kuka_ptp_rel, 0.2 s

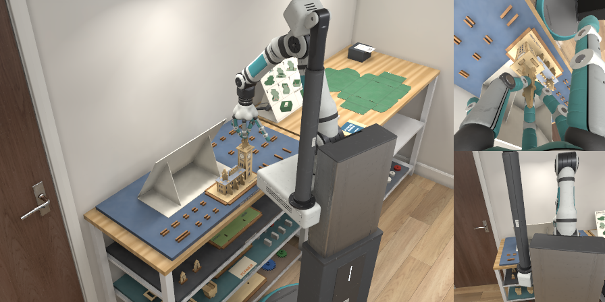R joints -5 15 122 4 46 -102, 479 51 252, -5 4 -100, -24 97 5, 3, tips 0 -9 145, 100 -33 140, 6 7 146, -5 8 147, -100 -32 140. Torso joints 794. Base. Camera -1023 1081 1461, 69 -43 -58, -54 -84 -1

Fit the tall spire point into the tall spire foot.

PTP_REL {A1 0.04, A2 0.04, A3 0.14, A4 0.01, A5 -0.18, A6 -0.06}
GRIP(0.0)
